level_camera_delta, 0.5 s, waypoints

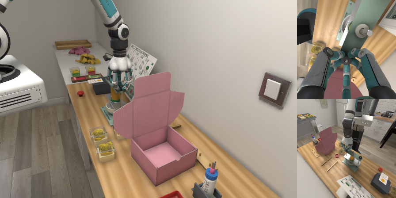R -120 404 902, 0 100 0, 100 0 -7, 24, tips 0 -21 145, 19 -7 145, 13 15 146, -11 16 145, -19 -6 146. Base. Camera 606, 1 46 89, 100 -3 0

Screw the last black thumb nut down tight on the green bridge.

R500499500500621500485t500505497i491503495m491494495r506492495l511503494 B500500500
